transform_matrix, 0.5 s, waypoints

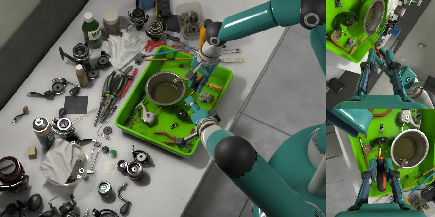R 534 -123 162, 14 25 -96, 99 -11 11, 18. L 507 -43 182, 67 -60 -44, 55 0 84, 22. Camera 132 734 1658, 26 -42 -87, -87 -49 -3
right matrix: 0.077 0.988 0.137 0.534 0.961 -0.110 0.253 -0.123 0.265 0.112 -0.958 0.162; gripper: 0.018
left matrix: 0.503 0.546 0.670 0.507 0.800 -0.001 -0.600 -0.043 -0.327 0.838 -0.437 0.182; gripper: 0.022

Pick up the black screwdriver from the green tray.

right matrix: 0.073 0.990 0.118 0.533 0.943 -0.107 0.315 -0.109 0.325 0.089 -0.942 0.176; gripper: 0.000
left matrix: 0.504 0.546 0.669 0.507 0.800 -0.001 -0.601 -0.043 -0.327 0.838 -0.437 0.182
